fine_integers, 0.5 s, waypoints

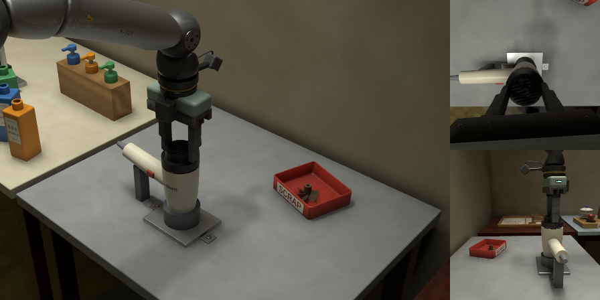R 543 86 174, 0 0 -100, 9 -100 0, 54. Camera -128 -620 804, 63 56 -55, 67 -74 2
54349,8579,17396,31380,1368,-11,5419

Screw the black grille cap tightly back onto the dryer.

54367,8580,17433,31383,1201,-5,6919
